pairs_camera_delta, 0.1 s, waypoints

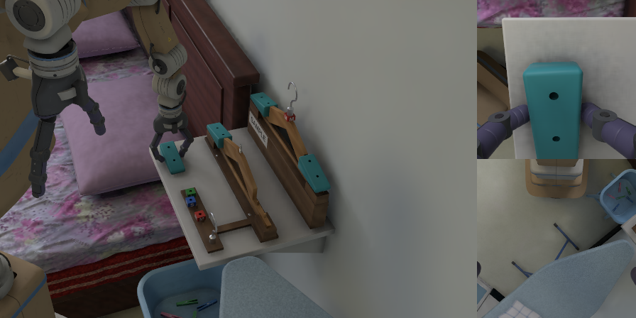R -239 -6 863, -5 76 65, 40 -59 71, 126, tips 0 -74 146, 0 74 147. L -183 -11 1662, -4 75 66, 92 -23 33, 39, tips 0 27 146, 0 -29 147. Base. Camera 1108, 4 -75 -65

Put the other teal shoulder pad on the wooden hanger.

R: position x=+0 y=+0 z=+0 rotation rx=+0.0 ry=+0.1 rz=-0.1 | L: position x=+0 y=+0 z=+0 grip=-16 thumb thumb_x=+0 thumb_y=-5 thumb_z=-1 index index_x=+0 index_y=+8 index_z=-2 | base forward=+0 left=+0 turn_left=+0.0
